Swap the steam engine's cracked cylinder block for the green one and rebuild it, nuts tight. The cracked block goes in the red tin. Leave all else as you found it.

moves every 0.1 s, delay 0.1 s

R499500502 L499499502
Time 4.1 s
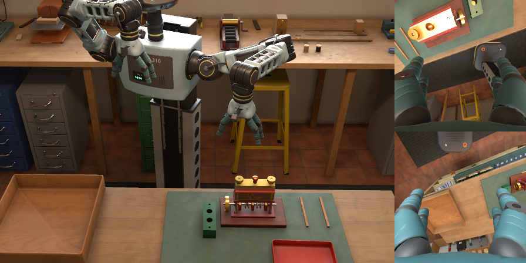C535 R447681589500600500593500463112t519434631i519566631m481566631r481434631e392645639 L535716551500600500407500537112t519566631i519434631m481434631r481566631e573672617

L499499502500499500500
L500501502500496501500
L499504503501491503500e505510501
L498508504502484506500e507517499
L494512505503478509500e509526497
L489515505505473510500e509531495
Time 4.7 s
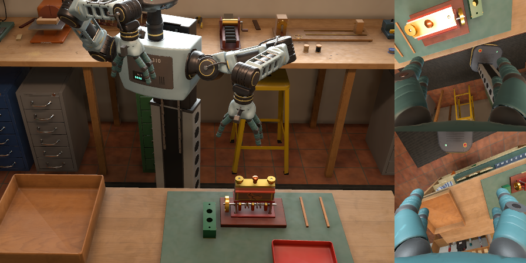C535 R447681589500600500593500463112t519434631i519566631m481566631r481434631e392645639 L535718552495600502403495524112t519566631i519434631m481434631r481566631e575677617

L481517506507470511500e508537491
L472517505510468511500e504539484
L461515505512467510500e500540478
L452511504514467507500e493536470
L445506505514469504500e487532464
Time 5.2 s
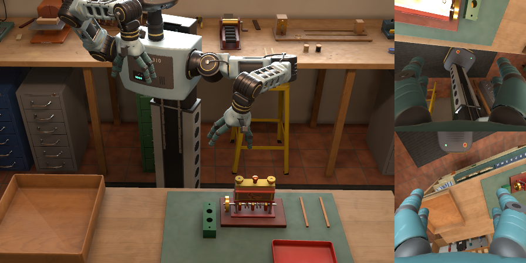C535 R447681589500600500593500463112t519434631i519566631m481566631r481434631e392646639 L523725554476597508406479475112t519566631i519434631m481434631r481566631e576693610

Re501500500 L441500506514470500500e481522460
L439494509512472496500e476512458
Re500499499 L440488511509472491500e471499458
L444485513506472487500e468489461
L454485513502474486500e470480468
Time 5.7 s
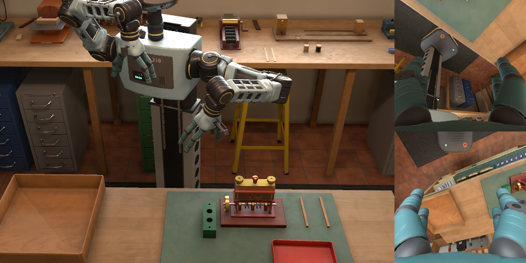C535 R447681589500600500593500463112t519434631i519566631m481566631r481434631e392645639 L500725556474596514423489437112t519566631i519434631m481434631r481566631e568699595

L464484513498475485500e472476474
R500499502 L473485511496477486500e475473481
L480486509494479487500e478473486
L486489507494482489500e482475491
L490492505494486492500e487480495
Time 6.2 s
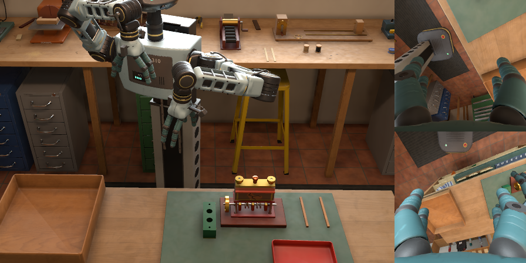C535 R447681589500600500593500463112t519434631i519566631m481566631r481434631e392645639 L484718561494600505454502411112t519566631i519434631m481434631r481566631e554686583

L494495504496491495500
hold
hold
hold
hold
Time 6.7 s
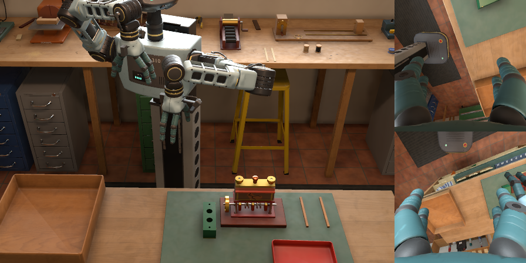C535 R447681589500600500593500463112t519434631i519566631m481566631r481434631e392645639 L482717562500600500464500407112t519566631i519434631m481434631r481566631e552683582

hold
hold
hold
L499499502
L499498503
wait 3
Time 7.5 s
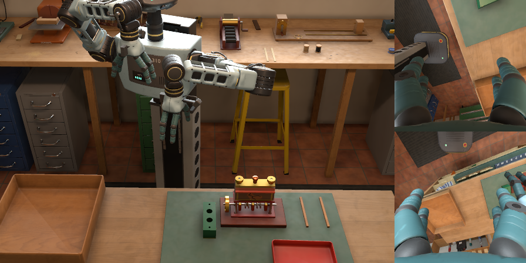C535 R447681589500600500593500463112t519434631i519566631m481566631r481434631e392645639 L482716562500600500464500407112t519566631i519434631m481434631r481566631e552683582

hold
R500500501499500500500
R501501498496498500500
R502503494492496501500
R504504489487493502500e500495507
R506505485482490503500e501492511
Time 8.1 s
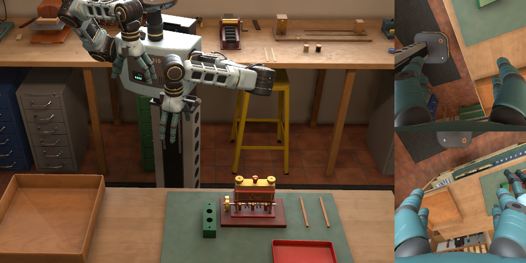C535 R448682586499600492594498467112t519434631i519566631m481566631r481434631e392645640 L482716562500600500464500407112t519566631i519434631m481434631r481566631e552683582

R508504480477486504500e500490514
R510503477472481505500e499490516
R513500475468475507500e498489519
R517498476465469510500e498488522
R523495481463462513500e499487525
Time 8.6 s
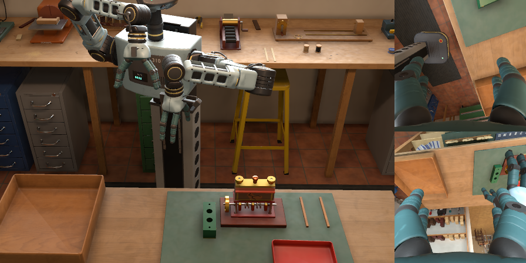C535 R453684574499587451600500499112t519434631i519566631m481566631r481434631e392640647 L482716562500600500464500407112t519566631i519434631m481434631r481566631e552683582

R530494489462456516500e499487528
R537493500463451517500e498488529
R543488510464450511500e492491527
R547472515467454495500e481497520
R543446516475459471500e466506508
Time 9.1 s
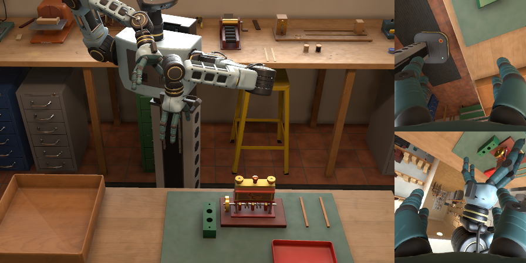C535 R471678572534551421577532555112t519434631i519566631m481566631r481434631e390635659 L482716562500600500464500407112t519566631i519434631m481434631r481566631e552683582

R528421516489464451500e452516497
R504411517503465443500e443525491
R478418521513464447500e441533489
R456441530518460460500e440540489
R446473540517459480500e444543492
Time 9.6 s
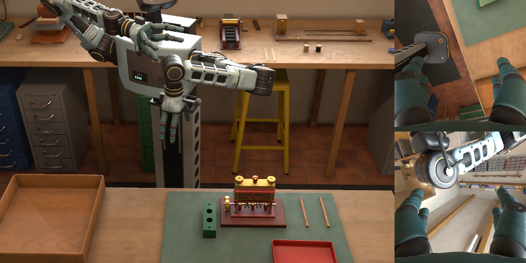C535 R474643581590502456543482588112t519434631i519566631m481566631r481434631e368645657 L482716562500600500464500407112t519566631i519434631m481434631r481566631e552683582

R446508547509461502500e454540496
R451539550499465522500e466534499
R451560546492471534500e474528501
R446572536490477542500e479524503
R436577523492484546500e482522504
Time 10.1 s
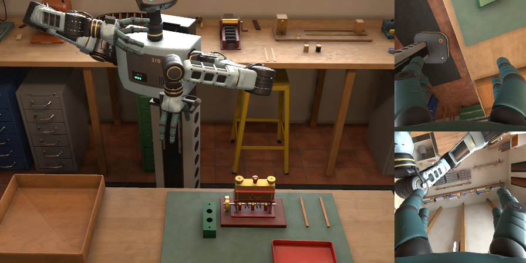C535 R451659602595530503501485599112t519434631i519566631m481566631r481434631e351660658 L482716562500600500464500407112t519566631i519434631m481434631r481566631e552683582

R425575511494491548500e485520504
R416568502496497548500e486519505
R412559497498503547500e488517505
R412548495500508545500e490515505
R414537495501512541500e492513505
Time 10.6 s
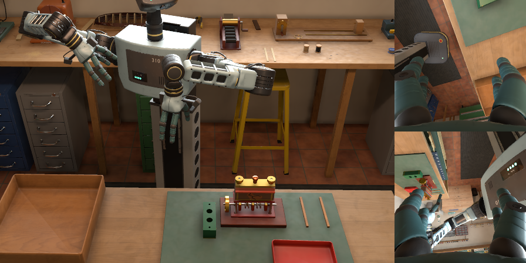C535 R414690604554584504506492599112t519434631i519566631m481566631r481434631e344669661 L482716562500600500464500407112t519566631i519434631m481434631r481566631e552683582

R420527497501514537500e493511505
R428519499502515533500e494510505
R438512502502515528500e495509503
R449507503502513523500e496507503
R461504504501511517500e497505502
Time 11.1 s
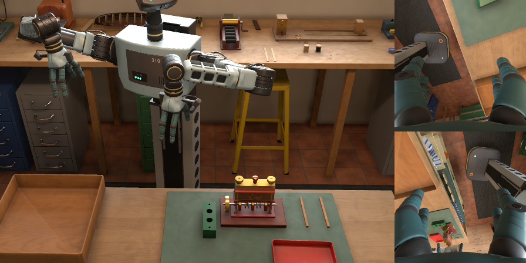C535 R382699603511599500530497595112t519434631i519566631m481566631r481434631e341674664 L482716562500600500464500407112t519566631i519434631m481434631r481566631e552683582

R474502504501508512500e499503500
R486501503
R494500502500502504500
hold
hold
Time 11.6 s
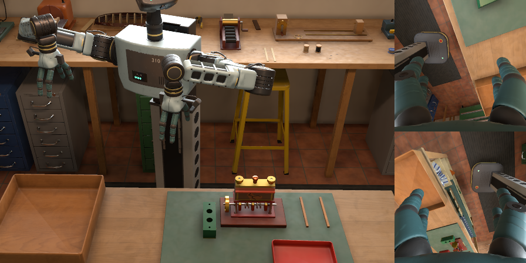C535 R375699604500600500537500593112t519434631i519566631m481566631r481434631e341675665 L482716562500600500464500407112t519566631i519434631m481434631r481566631e552683582

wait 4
R501499502
hold
hold
hold
R504503499t500504500i500495500m500495500r500505500 L496500502t500495500i500505500m500505500r500495500
R510506496t500512500i500488500m500488500r500512500 L490501504t500488500i500512500m500512500r500488500
R519513491t500512500i500488500m500488500 L480503506t500488500i500512500m500512500r500488500
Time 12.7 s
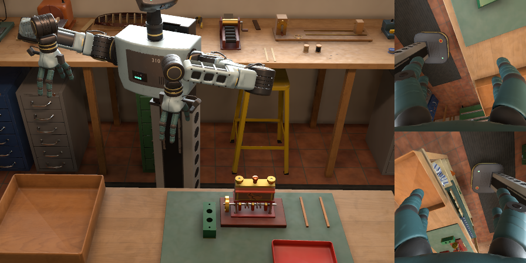C535 R376700603500600500537500593111t519437631i519563631m481563631r481437631e341675664 L481716562500600500464500407111t519563631i519436631m481436631r481564631e551683582

R528519485t500511500i500489500m500489500r500511500 L470505508t500489500i500511500m500511500r500489500
R538526480t500511500i500489500m500489500r500511500 L459507511t500489500i500511500m500511500r500489500
R544530477t500511500i500489500m500489500r500511500 L451508513t500489500i500511500m500511500r500489500
R548532476t500511500i500489500m500489500r500511500 L447508514t500489500i500511500m500511500r500489500
R548532476t500499500i500500499m500500499r500500499e520498463 L447508515t500496500i500510500m500510500r500490500e454491487
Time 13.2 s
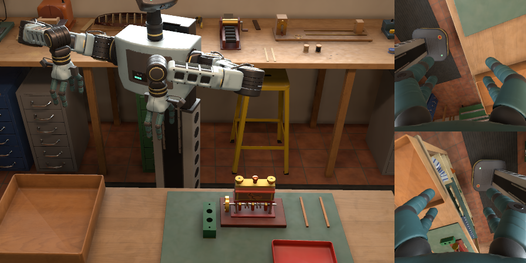C535 R390710595499600501537500593074t519456631i519546632m481546632r481454632e346674651 L465719566501600500464501407074t519544631i519454631m481454631r481546631e536680575

R545529478t500512499i500481499m500481499r500519499 L452508514t500496500i500504500m500504500r500496500e457492490
R539525481t500504500i500496500m500496500r500504500 L459506512t500500499i500499500m500499500r500501500
R529519486i500496500m500496500r500504500 L470505509t500488498i500515498m500515498r500485498
R520513491 L481503506t500498500i500502500m500502500r500498500
L490501504t500487499i500521497m500521497r500479497
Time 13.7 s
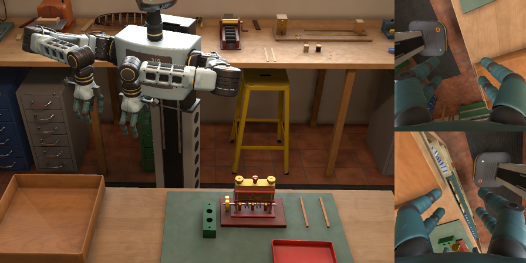C535 R407721586499600501537500593058t519463631i519537631m481537631r481463631e354674639 L446722571501600500464501407054t519535630i519465631m481465631r481535631e521677572

R505502499 Lt500504501i500495500m500495500r500504500
Li500494500m500494500r500506500
hold
hold
Lr500502500
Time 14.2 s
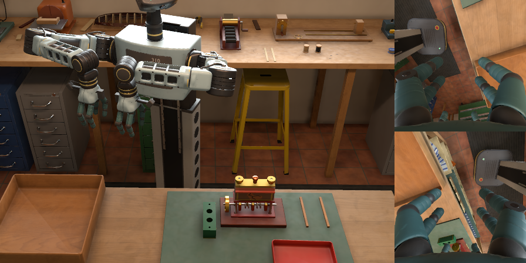C535 R409723585500600500537500593059t519462631i519537631m481537631r481462631e355674638 L444722571500600500464500407058t519537631i519463631m481463631r481537631e520677571

hold
L501500501
L502500501
hold
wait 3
B501505503
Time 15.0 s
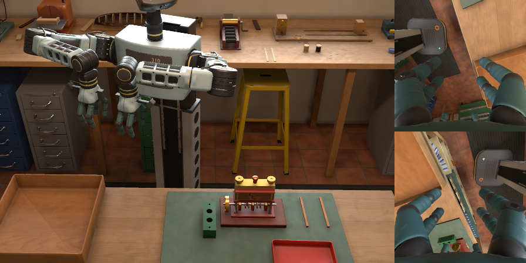C535 R409723585500600500537500593059t519462631i519537631m481537631r481462631e355674638 L445723571500600500464500407060t519538631i519462631m481462631r481538631e520677571

B504514508
B507524513
B509533519
B511542524
B512549528
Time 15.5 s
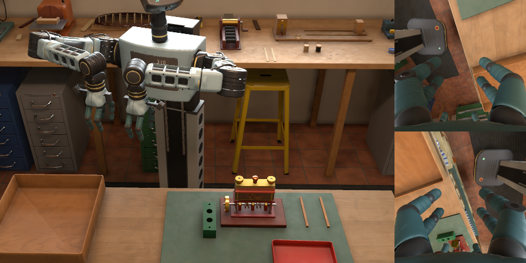C535 R422723576500600500532500595059t519462631i519537631m481537631r481462631e369674623 L459723563500600500468500405060t519538631i519462631m481462631r481538631e538678566

B514555531
B515560534
B516563536
B516565536
B516565536
